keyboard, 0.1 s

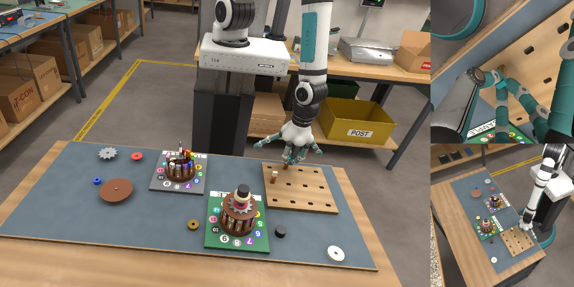R 300 569 689, 0 100 0, -6 0 -100, 7, tips 0 -11 147, 112 -37 130, 7 10 147, -7 10 147, -111 -36 130. Base. Camera 639, 5 60 80, 100 -8 0

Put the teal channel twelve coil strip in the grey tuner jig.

> r1 x7 index -2 1 2 little 2 1 1
